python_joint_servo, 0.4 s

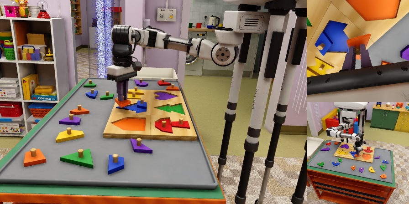R joints 24 95 -82 106 -83 97 -63, 665 232 82, 0 -1 -100, 57 82 -1, 13. Torso joints 546. Base. Camera 566 1123 388, -2 -94 -34, -100 0 4
arm.servo_j([0.424, 1.661, -1.436, 1.844, -1.448, 1.686, -1.101])
arm.gripper.move(0.013)
torso.move(0.546)
base.move(0.000, 0.000, 0.000)

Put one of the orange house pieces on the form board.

arm.servo_j([0.168, 1.658, -1.472, 1.671, -1.475, 1.660, -1.273])
arm.gripper.move(0.000)
